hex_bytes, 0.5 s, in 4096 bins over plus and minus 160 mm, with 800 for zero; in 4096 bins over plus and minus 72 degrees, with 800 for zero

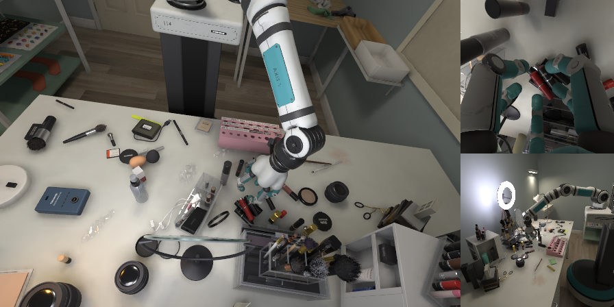R 153 577 303, -24 97 1, 47 13 -87, 48, tips 0 -32 147, 30 -10 147, 19 26 147, -19 26 147, -31 -10 147. Base. Camera 661, 12 80 59, 99 -14 0

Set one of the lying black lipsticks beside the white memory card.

8458408AA8077FD7FDB2A800800800800800800800800800800800800800800800800800800
